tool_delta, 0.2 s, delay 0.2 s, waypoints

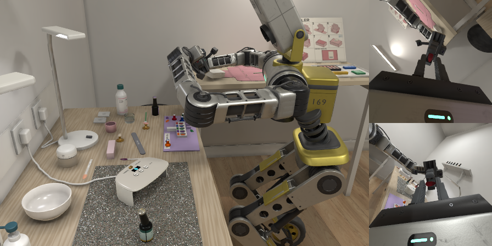R 53 312 1310, -14 -35 -93, -45 -81 37, 26. L 43 306 1281, 31 24 92, -80 58 12, 23. Base. Camera 1314, 0 42 91, 100 0 0

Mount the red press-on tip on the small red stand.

R500499499501499500497 L499500513 B500500500
